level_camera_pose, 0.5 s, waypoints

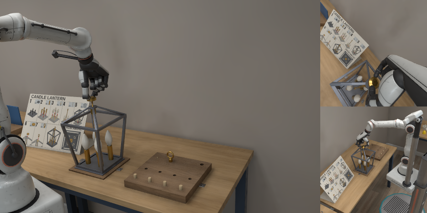R -330 384 1330, -3 99 -16, 17 16 97, 19, tips 24 39 154, 24 93 156, 9 64 89, -14 60 80, -31 59 73. Base. Camera 680, -2 31 95, 100 6 0
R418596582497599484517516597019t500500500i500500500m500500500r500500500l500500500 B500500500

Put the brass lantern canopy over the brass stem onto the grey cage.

R417598582497599485517516597004t500503499i501498499l501500501
